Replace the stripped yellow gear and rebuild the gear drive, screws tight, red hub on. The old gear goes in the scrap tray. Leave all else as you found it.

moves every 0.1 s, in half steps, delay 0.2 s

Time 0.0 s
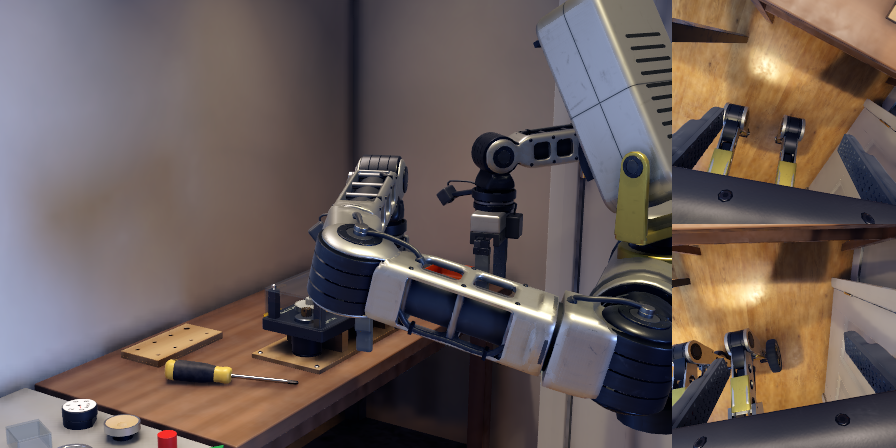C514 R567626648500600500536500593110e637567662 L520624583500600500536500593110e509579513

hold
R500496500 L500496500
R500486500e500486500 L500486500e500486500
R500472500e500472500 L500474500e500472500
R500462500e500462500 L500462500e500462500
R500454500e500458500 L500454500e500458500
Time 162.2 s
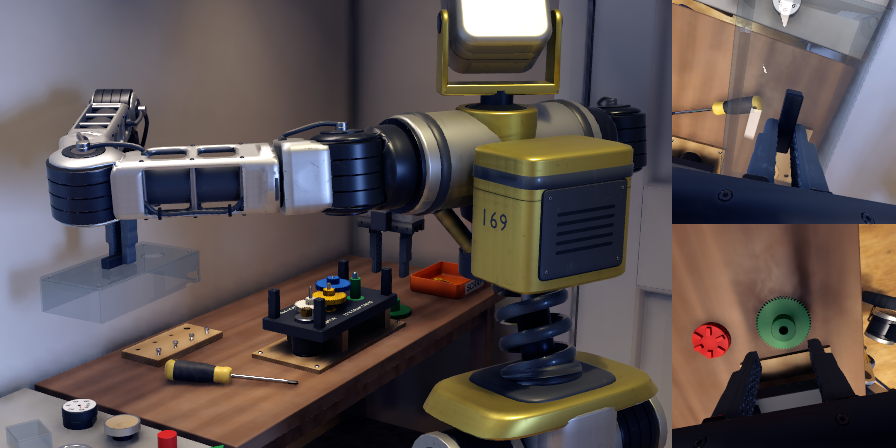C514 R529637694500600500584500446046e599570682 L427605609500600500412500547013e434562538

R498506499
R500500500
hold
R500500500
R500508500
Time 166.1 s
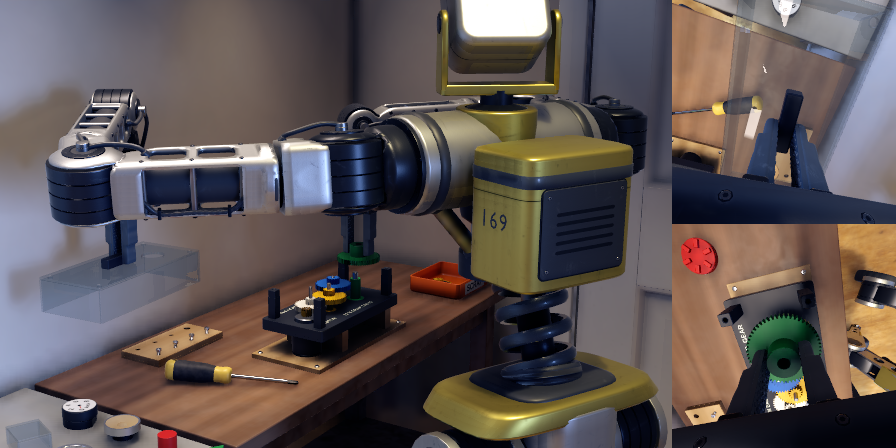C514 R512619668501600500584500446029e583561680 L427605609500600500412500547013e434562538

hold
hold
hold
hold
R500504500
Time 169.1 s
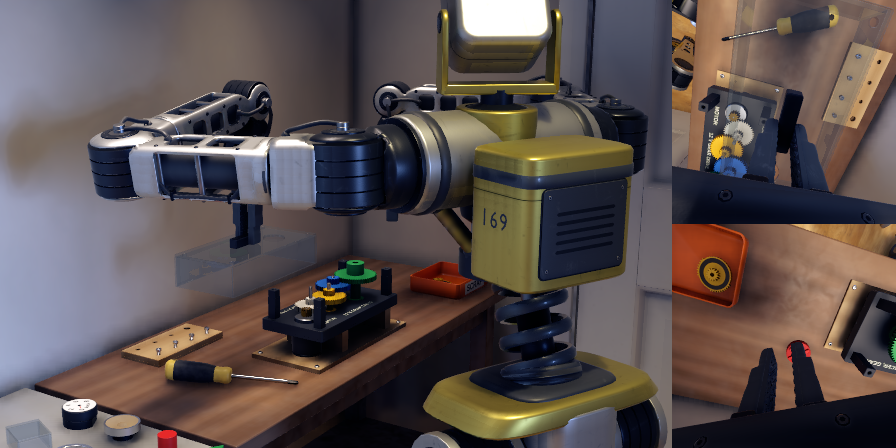C514 R532611715500600500477500403016e596558682 L475605640500600500414500551013e439562580

R534490580502560499500 L595498562500504500500
R521492556500542500500 L588506557
R511496534500526500500 L575516550502502499500
R504498515502512499500 L545524529
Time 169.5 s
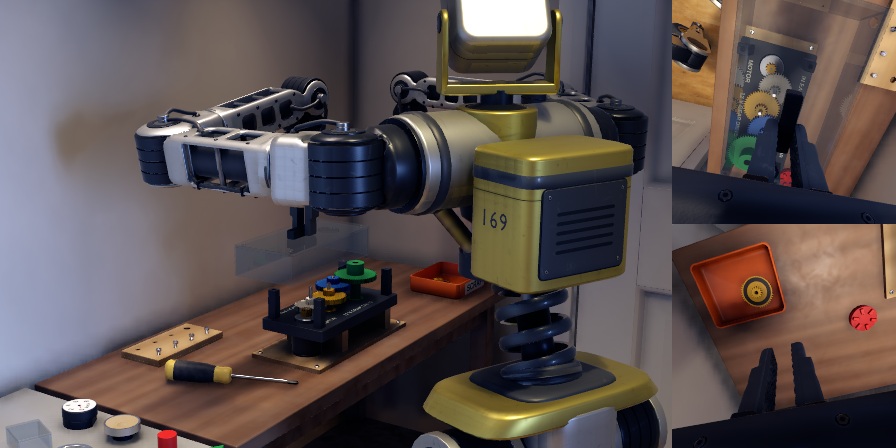C514 R540609732500600499436499423016e591557682 L496605654499600499416500554013e452562599

L517528510
L502518501
hold
L499498498500502500500
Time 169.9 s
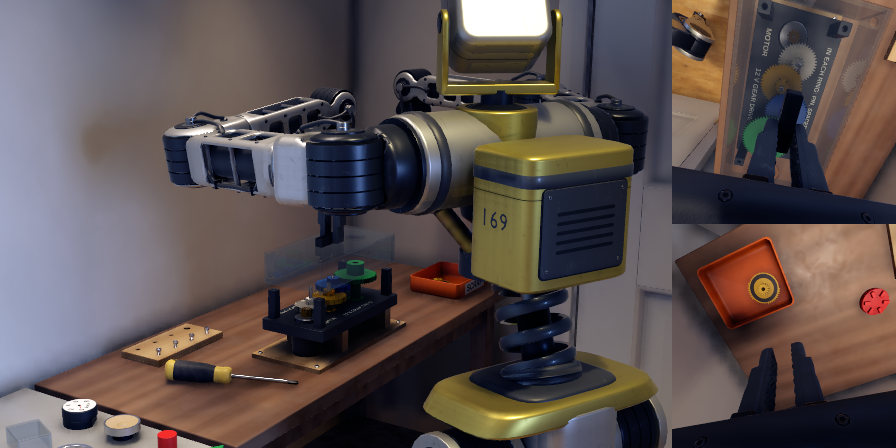C514 R540609734500600500432500427016e589557682 L502611658500600500416500554013e456564603

hold
R500500500
L498500501
L498504501
L498508501
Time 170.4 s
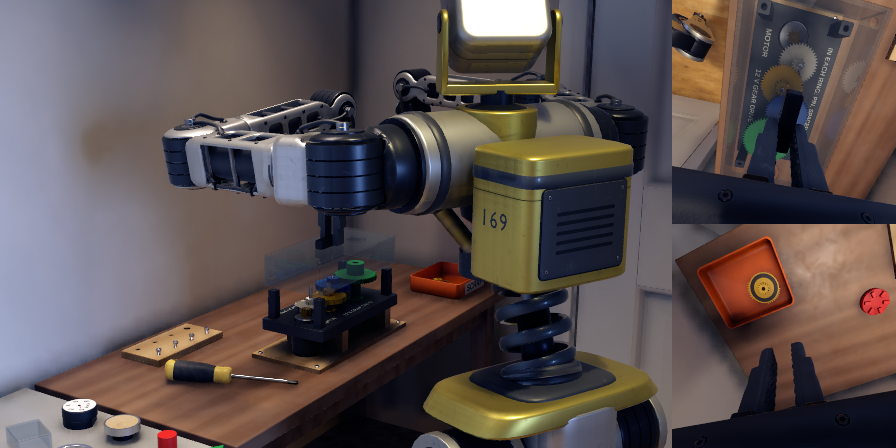C514 R540609734500600500432500427016e589557682 L502611658500600500416500555013e456564603

L500508500
L500510500
L500510500
L500498500
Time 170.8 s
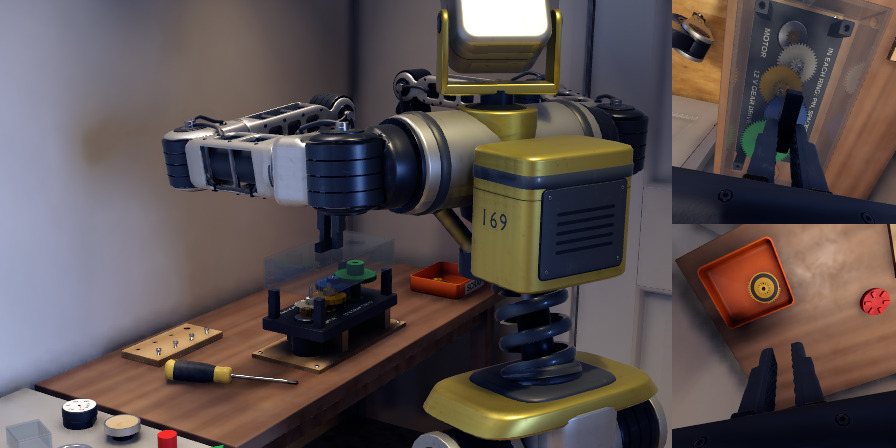C514 R540609734500600500432500427016e589557682 L502612658500600500416500555013e456565603

hold
hold
hold
hold
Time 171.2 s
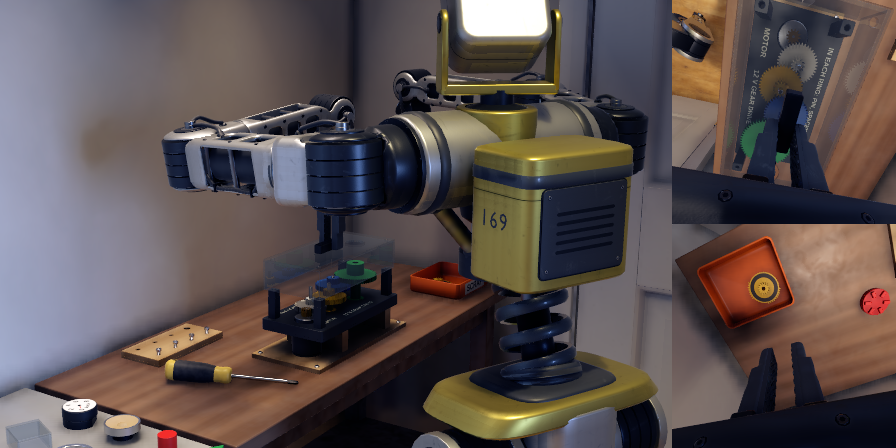C514 R540609734500600500432500427016e589557682 L502612658500600500416500555013e456565603

hold
L500492500
L500488500500498500500
L500490500
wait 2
